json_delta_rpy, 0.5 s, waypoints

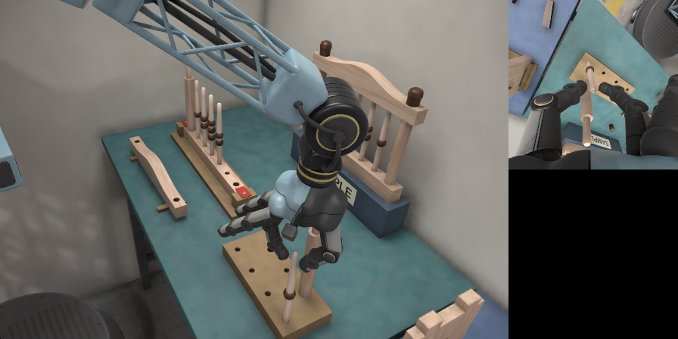R 511 -577 220, -4 7 -100, -44 89 8, 20, tips 0 -23 176, 30 125 157, 0 21 178, -30 125 157. Base. Camera 145 -923 758, 49 64 -59, 81 -59 4

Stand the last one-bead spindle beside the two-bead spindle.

{"arm": {"position": {"x": -0.1, "y": -0.7, "z": -2.6}, "grip": 0.00, "thumb": {"thumb_x": 0.0, "thumb_y": 14.5, "thumb_z": -2.4}, "index": {"index_x": 0.0, "index_y": -0.7, "index_z": 0.8}, "middle": {"middle_x": 0.0, "middle_y": -18.0, "middle_z": -4.2}, "ring": {"ring_x": 0.0, "ring_y": -1.5, "ring_z": 1.5}}}
